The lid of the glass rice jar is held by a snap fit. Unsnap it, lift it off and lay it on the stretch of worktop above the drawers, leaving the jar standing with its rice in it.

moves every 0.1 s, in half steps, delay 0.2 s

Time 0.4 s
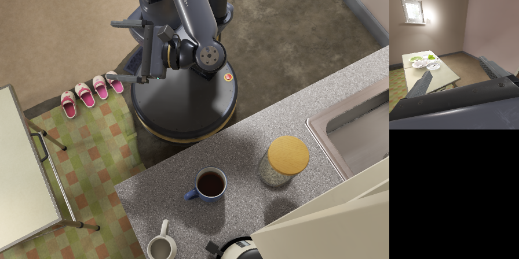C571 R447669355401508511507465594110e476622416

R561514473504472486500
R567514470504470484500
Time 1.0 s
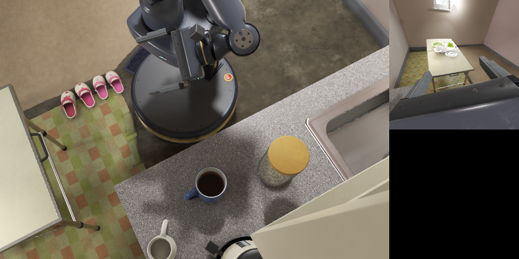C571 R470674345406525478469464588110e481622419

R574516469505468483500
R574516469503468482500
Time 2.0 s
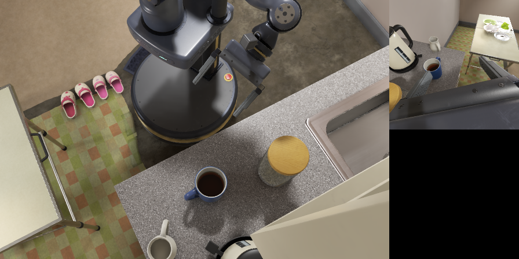C571 R509683329443551436419475552110e487622421

R577514473504468484500
R577514473505468483500
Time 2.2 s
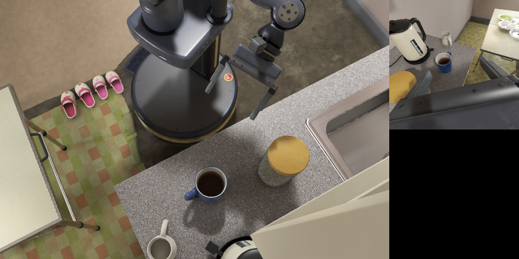C571 R518684325454555430412479542110e488623421

R577514473503468482500
R575514475502468484500
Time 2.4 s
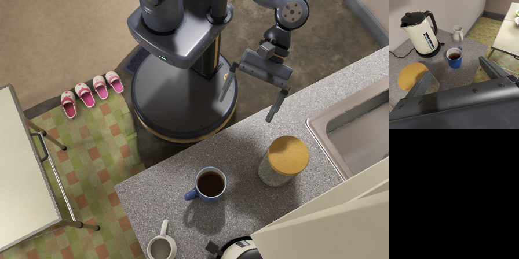C571 R526686322466558426406484531110e489623420

R577514475502468484500
R570510479502470484500
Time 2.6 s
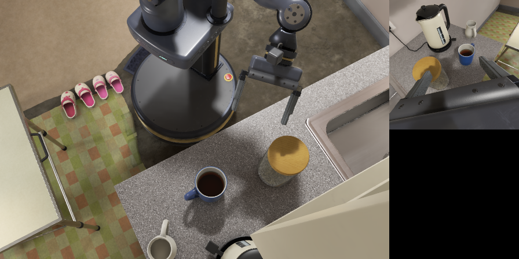C571 R535688320478561424402489519110e490624419

R562508481504474486500
R545506487504480490500
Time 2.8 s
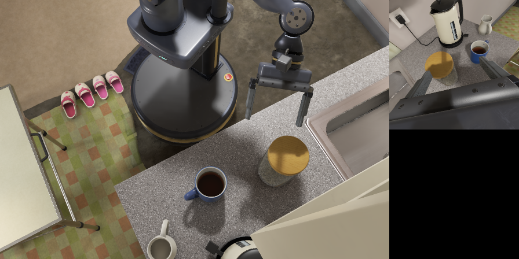C571 R543689317490563423400495508110e491625418

R528504490501488494500
R513502496501494496500
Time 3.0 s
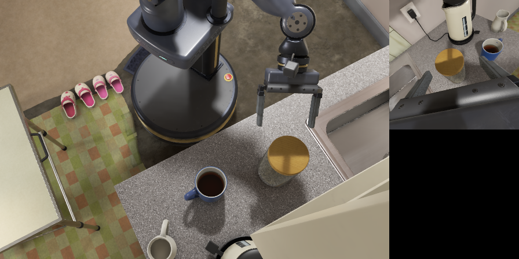C571 R549690315499564423400498500110e492625416

hold
hold
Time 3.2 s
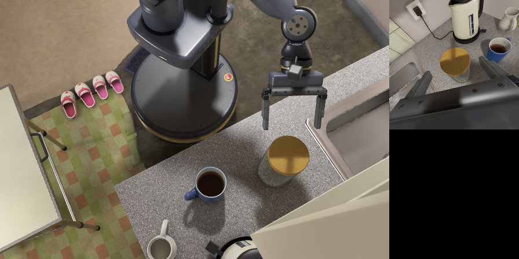C571 R550690315501564423400500498110e493626416

hold
hold
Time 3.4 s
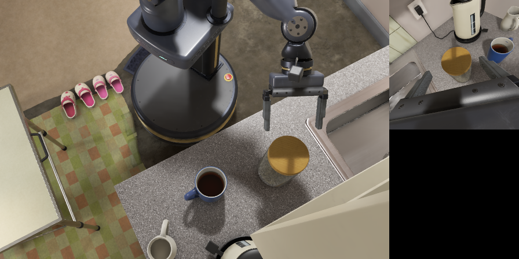C571 R551691314502564423400500498110e492626416

hold
R495498503
hold
R496498501
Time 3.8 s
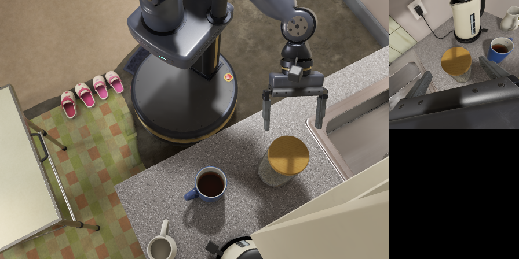C571 R550690315502564423400500498110e492626416

hold
hold
R498506498
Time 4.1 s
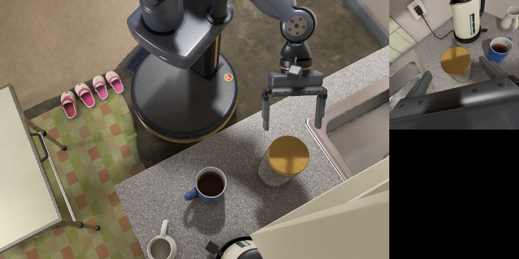C571 R550690315502564423400500498110e492626416

R500516490
R499534478
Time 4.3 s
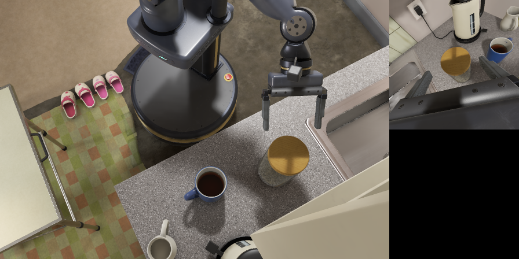C571 R550691314502564423400500498110e492626416

R499544467
R500544462498500500500
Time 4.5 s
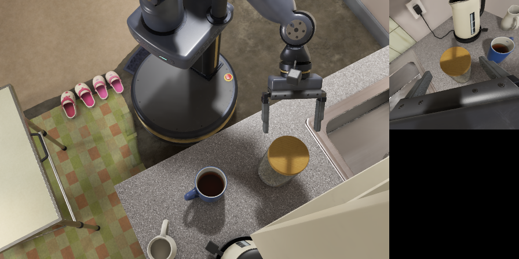C571 R550694312502564423400500498110e494627413

R500534462
R499522465
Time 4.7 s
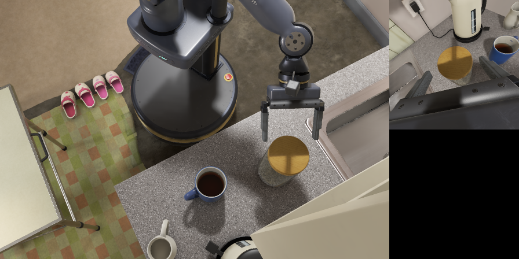C571 R550701307502564423400500498110e496629409

R500516472
R499510480
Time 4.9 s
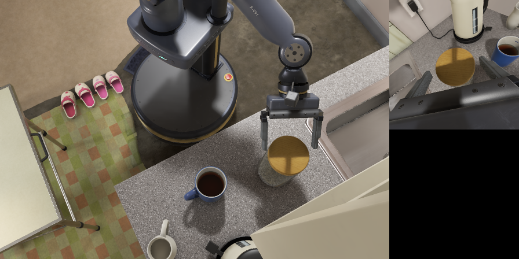C571 R551702304502564423400500498110e498631406

R498506486
R499502492
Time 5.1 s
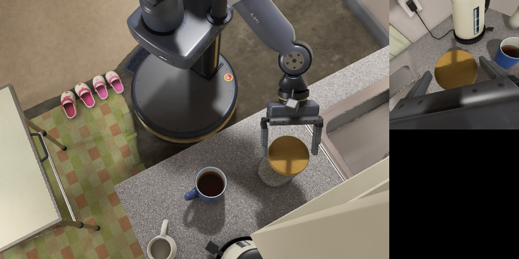C571 R551704301502564423400500498110e499633405

hold
R498498502
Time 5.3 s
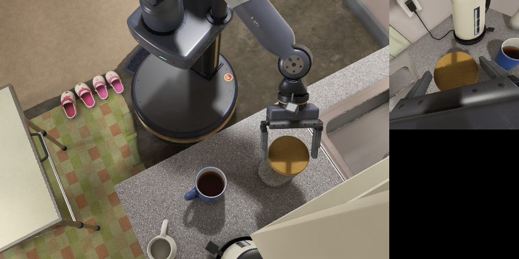C571 R551704300502564423400500498110e499633404

hold
hold
hold
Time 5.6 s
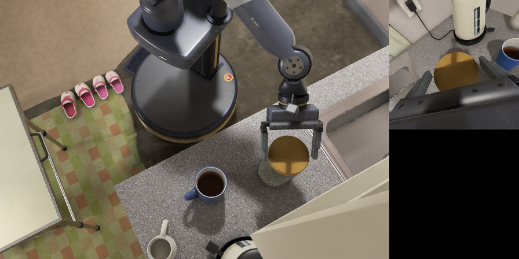C571 R551704300502564423400500498110e499633404

R500498502500498500460
R500498502500498500460
R498498502500500500460
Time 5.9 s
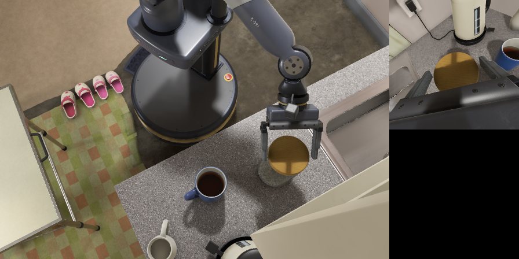C571 R551704300502564423400500497109e499633404

R498500502500502500460
R498500502500500500490
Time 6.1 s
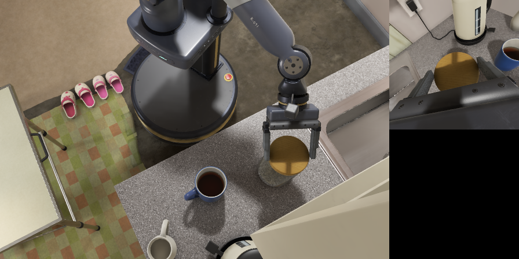C571 R551704300502564423400500497098e499633404

R498500502500500500490
R498496502500500500490
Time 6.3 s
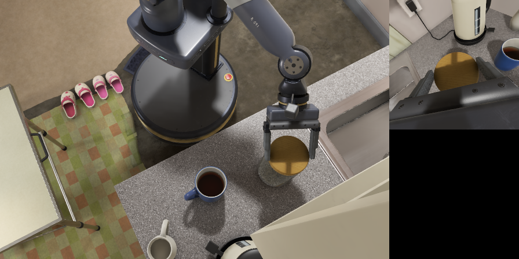C571 R551704300502564423400500497097e499633404

R498494502
R498486502
R498478502
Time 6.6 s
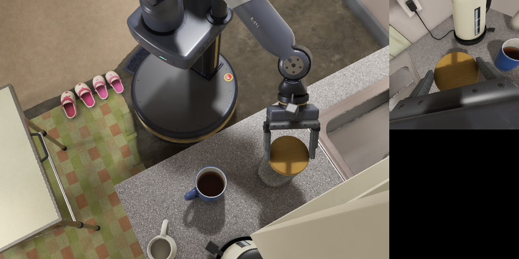C571 R551704300502564423400500497097e499633404

R498476502
R493474505
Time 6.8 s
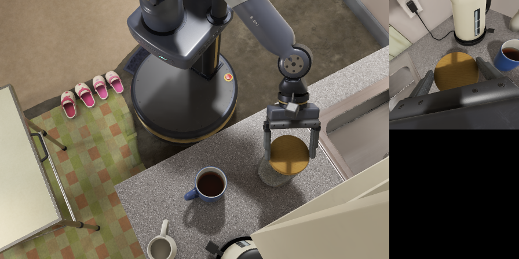C571 R551702300502564423400500497097e498632404

R483472507
R472472512
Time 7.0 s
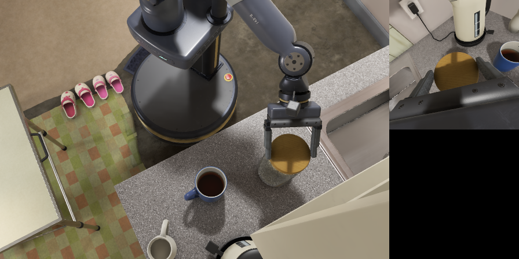C571 R550699300502564423400500497097e497632405

R470478513
R472484512
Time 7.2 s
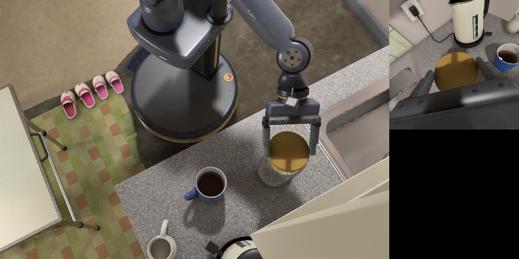C571 R548697301502564423400500497097e495630407

R480492509
R491494505
